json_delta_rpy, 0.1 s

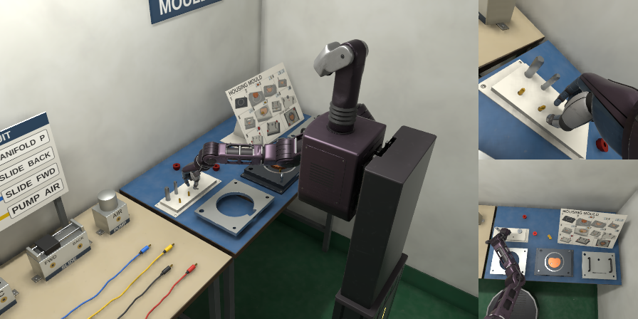R 618 -38 64, 0 0 -100, 100 3 0, 9, tips 12 24 105, 12 55 106, 5 37 62, -8 34 56, -18 33 50. Base. Camera -301 880 1070, 50 -66 -57, -80 -60 0

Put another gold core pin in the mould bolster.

{"arm": {"position": {"x": 0.3, "y": 1.0, "z": -0.4}}}
